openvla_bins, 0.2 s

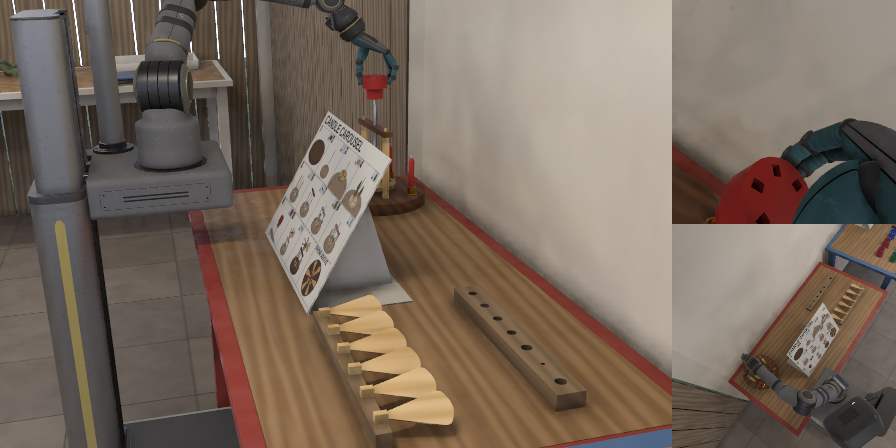R 92 -341 1829, 2 95 32, 100 -5 8, 53, tips 12 5 105, 20 71 105, 5 71 105. Base. Camera 594, -2 -94 -34

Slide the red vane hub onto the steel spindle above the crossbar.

128 132 129 128 128 128 123 128 128 128 128 128 128 128 128 128 128 128 128
